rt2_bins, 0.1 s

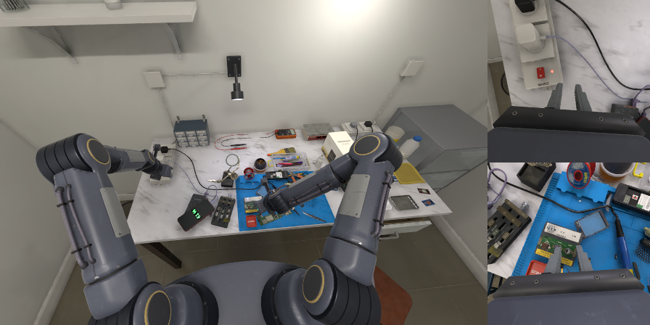R 447 -131 48, 45 18 -87, 40 -92 2, 29. L 621 312 93, 36 -7 -93, -27 -96 -4, 24. Base. Head -6 50. Camera 50 -8 828, 64 -7 -77, -10 -99 0

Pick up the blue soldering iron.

0 130 123 129 123 138 130 171 116 117 129 127 126 116 199 128 128 128 128 128
